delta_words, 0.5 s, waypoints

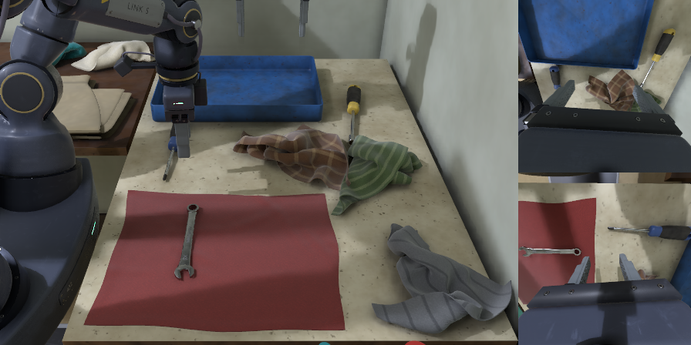R -133 512 798, -1 100 1, -9 -1 100, 54. L 26 398 1032, 0 100 0, 100 0 -1, 110. Base. Camera 611, 0 59 81, 100 0 0

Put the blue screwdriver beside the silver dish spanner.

R left 5 down 3 away 61 cw 34 L right 0
